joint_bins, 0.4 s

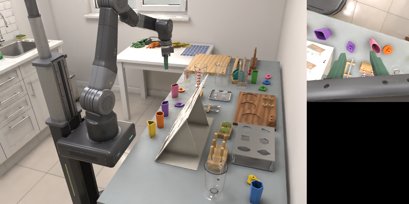R joints -79 32 79 0 69 57, 218 484 1099, 0 0 -100, -37 93 0, 47. Torso joints 532. Base. Camera 695 -865 1685, -34 80 -50, 93 36 -6

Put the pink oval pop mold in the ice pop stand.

129 159 112 128 113 72 109 128 128 128 128
